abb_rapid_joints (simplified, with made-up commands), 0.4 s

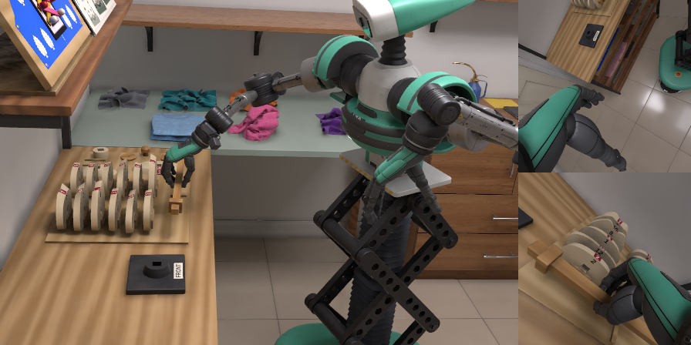R joints 52 53 -59 109 28 -79 67, 533 -243 116, 2 -7 -100, 96 -29 4, 14, tips 16 31 124, 20 60 125, 4 59 125, -13 58 121, -28 56 109. L joints 69 97 -42 98 108 -101 -43, 338 494 362, -23 27 -93, -60 72 36, 96, tips 15 12 123, 21 -106 124, 4 -106 125, -13 -107 122, -28 -104 102. Torso joints 286. Base. Camera 1078 1336 910, -41 -81 -41, -90 43 6
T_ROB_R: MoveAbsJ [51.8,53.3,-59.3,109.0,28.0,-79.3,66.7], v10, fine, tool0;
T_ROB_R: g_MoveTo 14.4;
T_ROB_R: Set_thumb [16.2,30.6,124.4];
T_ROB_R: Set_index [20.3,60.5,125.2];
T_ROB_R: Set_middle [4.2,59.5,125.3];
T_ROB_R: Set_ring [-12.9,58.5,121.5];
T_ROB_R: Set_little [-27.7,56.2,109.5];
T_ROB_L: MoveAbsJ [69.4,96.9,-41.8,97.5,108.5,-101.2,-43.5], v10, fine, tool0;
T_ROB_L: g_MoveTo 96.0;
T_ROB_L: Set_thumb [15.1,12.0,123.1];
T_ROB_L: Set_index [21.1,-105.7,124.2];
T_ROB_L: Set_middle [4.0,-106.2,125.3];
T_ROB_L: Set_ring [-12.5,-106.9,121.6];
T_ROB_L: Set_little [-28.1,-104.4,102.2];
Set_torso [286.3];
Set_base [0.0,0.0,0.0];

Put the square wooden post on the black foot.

T_ROB_R: MoveAbsJ [60.1,44.5,-64.4,106.9,23.2,-86.0,52.6], v150, fine, tool0;
T_ROB_R: g_MoveTo 0.5;
T_ROB_R: Set_thumb [16.2,53.6,116.4];
T_ROB_R: Set_index [20.0,48.6,120.9];
T_ROB_R: Set_middle [3.9,52.6,122.3];
T_ROB_R: Set_ring [-12.3,55.9,120.6];
T_ROB_R: Set_little [-27.6,56.7,109.5];
Set_base [0.1,0.0,0.0];
